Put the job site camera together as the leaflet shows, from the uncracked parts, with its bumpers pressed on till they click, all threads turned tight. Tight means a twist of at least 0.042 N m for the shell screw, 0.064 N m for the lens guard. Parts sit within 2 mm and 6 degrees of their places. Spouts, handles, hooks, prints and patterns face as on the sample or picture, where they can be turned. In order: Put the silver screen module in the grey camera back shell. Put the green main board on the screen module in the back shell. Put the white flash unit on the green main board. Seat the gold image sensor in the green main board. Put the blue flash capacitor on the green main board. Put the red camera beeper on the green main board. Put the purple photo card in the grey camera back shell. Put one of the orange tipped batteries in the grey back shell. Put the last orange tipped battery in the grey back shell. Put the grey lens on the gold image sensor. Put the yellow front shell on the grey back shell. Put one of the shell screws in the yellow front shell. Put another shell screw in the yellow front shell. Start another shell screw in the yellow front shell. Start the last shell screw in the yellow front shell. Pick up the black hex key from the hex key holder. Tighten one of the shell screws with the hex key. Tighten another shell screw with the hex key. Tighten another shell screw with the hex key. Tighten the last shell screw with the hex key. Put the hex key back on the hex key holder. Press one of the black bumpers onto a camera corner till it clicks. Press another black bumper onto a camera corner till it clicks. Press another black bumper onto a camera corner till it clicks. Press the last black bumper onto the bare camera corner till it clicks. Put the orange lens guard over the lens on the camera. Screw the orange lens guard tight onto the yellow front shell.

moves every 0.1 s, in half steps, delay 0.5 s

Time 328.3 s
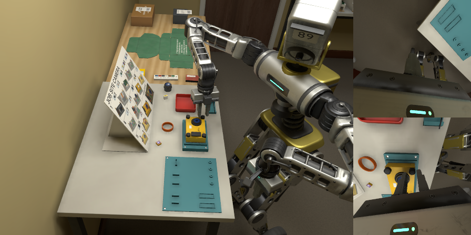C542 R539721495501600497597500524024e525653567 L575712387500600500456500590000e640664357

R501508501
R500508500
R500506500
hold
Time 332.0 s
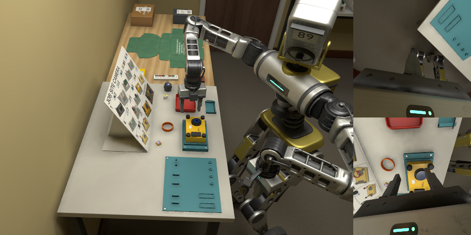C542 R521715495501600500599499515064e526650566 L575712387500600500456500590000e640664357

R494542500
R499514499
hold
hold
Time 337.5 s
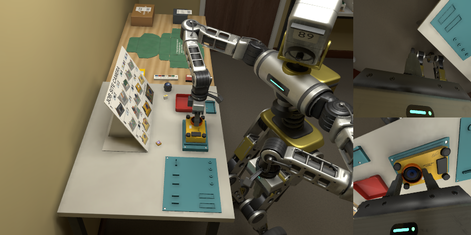C542 R531723488500600499486500401052e522652558 L575712387500600500456500590000e640664357

hold
hold
R501494499500490500500
R500484500500474500500
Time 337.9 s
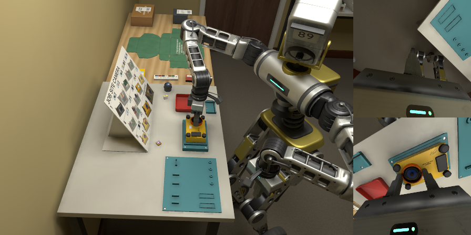C542 R531723488500600500482500402052e521652558 L575712387500600500456500590000e640664357

R500482500500452500500
R500488500500432500500e501492501
R500494500500420500500e501492499
R500498500500416500500
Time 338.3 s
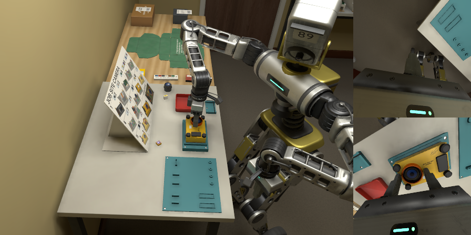C542 R531723488500600500483500402059e522652558 L575712387500600500456500590000e640664357

R501500499500434500500
R500500500500468500500
hold
hold
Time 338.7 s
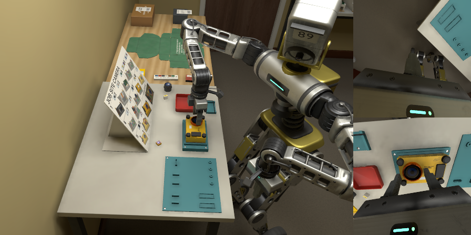C542 R531720488500600500523500403059e522651559 L575712387500600500456500590000e640664357

hold
R500502500500456500480
R500502500500410500500e500498497
R500502500500394500500
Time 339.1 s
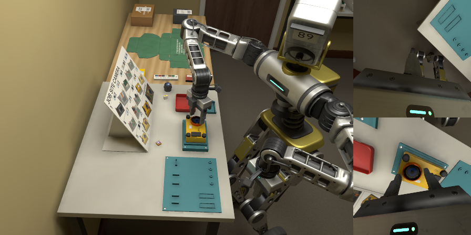C542 R531720488500600500558500419059e522651558 L575712387500600500456500590000e640664357

R501500499500394500500
R500500500500392500500
R500500500500392500500e500498500
R500500500500392500500
R500500500500392500500
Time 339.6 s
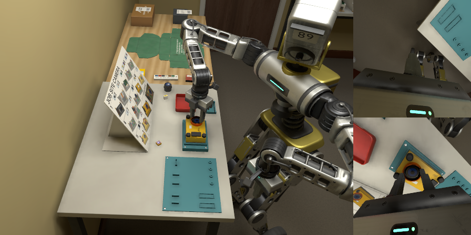C542 R531721488500600500581500441039e522651558 L575712387500600500456500590000e640664357

R500500500500392500500
R500500500500394500500e500496500
R500500500500394500500
R500500500500392500500
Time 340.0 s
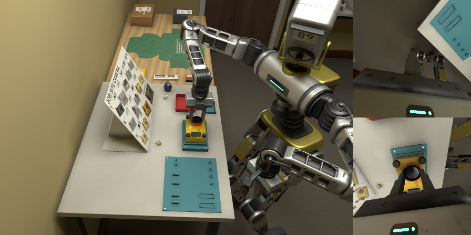C542 R531721488500600500598500518039e522651558 L575712387500600500456500590000e640664357

R500500500500392500500
R500500500500392500500e500500500
R500500500500392500500
R500500500500392500500
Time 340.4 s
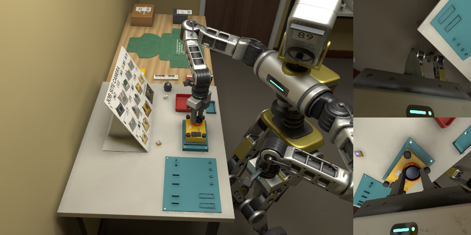C542 R531721488500600500555500584039e522652558 L575712387500600500456500590000e640664357

R500500500501392499500e500498500
R500500500500392500500
R500500500500394500500
R500502500500400500500
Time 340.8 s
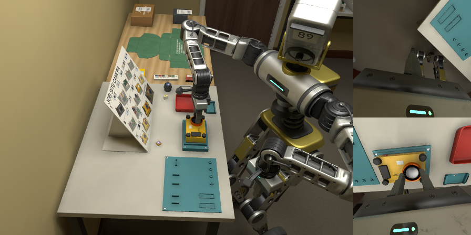C542 R531720488500600500477500597039e522652558 L575712387500600500456500590000e640664357

R500510500500438500500
R500516500500486500500
R500512500500546500500e499498496
R500512500500594500500e499496496
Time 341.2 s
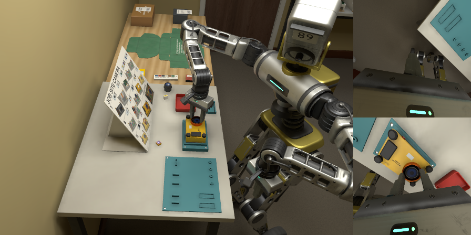C542 R531720488500600500413500550039e522652559 L575712387500600500456500590000e640664357

R500512500500614500500e499504496
R500512500500618500500e499506499
R499512501500620500500e500502497
R500512500501620499500
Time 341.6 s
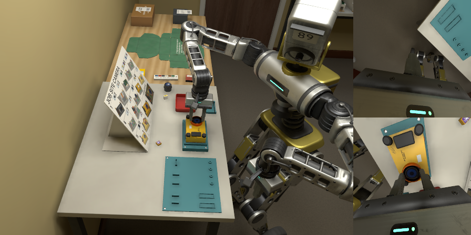C542 R531721488500600500400500507039e522654559 L575711387500600500456500590000e640664357

R500512500501620499500
R500512500500620500500
R500512500500620500500e499504499
R500512500500620500500e499500499
